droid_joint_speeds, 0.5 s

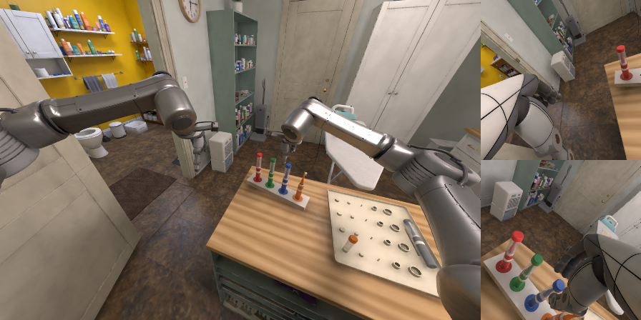R joints 67 56 -47 92 -131 89 -116, 718 -253 262, 3 -1 -100, 93 -37 3, 36, tips 14 25 134, 26 77 135, 7 77 136, -11 43 71. L joints 89 53 -65 101 -113 84 -113, 638 93 337, 0 0 -100, -100 0 0, 104, tips 9 10 133, 25 -112 135, 6 -113 135, -11 -113 131. Torso joints 786. Base. Camera 145 -8 662, 82 -7 -57, -8 -100 0

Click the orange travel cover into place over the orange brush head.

[-0.43, 0.49, 0.10, 0.63, 0.08, -0.13, 0.20, 0.65, 0.000, 0.000, 0.000, 0.000, 0.000, 0.000, 0.000, 0.000, 0.000, 0.000, 0.000, 0.000, 0.00, 0.00, 0.00, 0.00, 0.00, 0.00, 0.00, 0.00, 0.000, 0.000, 0.000, 0.000, 0.000, 0.000, 0.000, 0.000, 0.000, 0.000, 0.000, 0.000, -0.002, 0.000, 0.000, 0.000]
